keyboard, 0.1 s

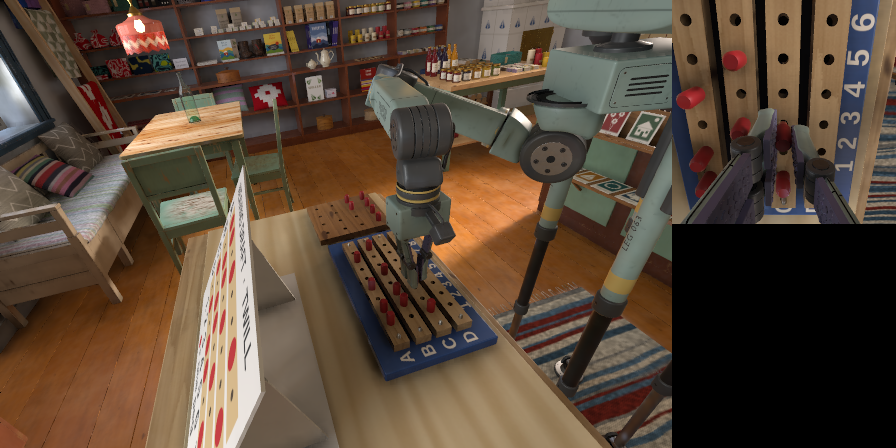R 98 386 424, 0 100 0, 96 0 27, 10. Base. Camera 472, -6 54 84, 99 11 0

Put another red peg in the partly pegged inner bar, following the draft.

> f5 x10
